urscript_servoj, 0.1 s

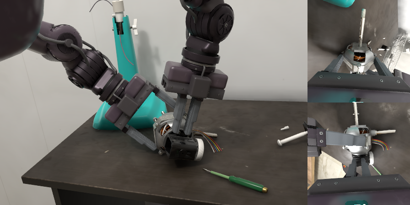R joints 86 6 -126 53 -48 34 118, 555 -30 831, -16 28 -95, 47 -82 -32, 13. L joints 65 24 -102 55 -26 26 152, 596 21 804, 14 -71 -69, 34 -61 71, 89. Torso joints 776. Camera -6 -212 1127, 86 36 -37, 34 -93 -11
servoj([1.4946, 0.1041, -2.2015, 0.9261, -0.8338, 0.5965, 2.0635]) # right
rq_move(224) # right
servoj([1.1423, 0.4103, -1.7745, 0.9677, -0.4487, 0.4593, 2.6588]) # left
rq_move(50) # left
set_torso([0.776])

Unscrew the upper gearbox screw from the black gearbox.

servoj([1.4903, 0.0986, -2.2020, 0.9187, -0.8338, 0.5984, 2.0638]) # right
servoj([1.1324, 0.3813, -1.7867, 0.9269, -0.4530, 0.4589, 2.6591]) # left
rq_move(73) # left
set_torso([0.775])
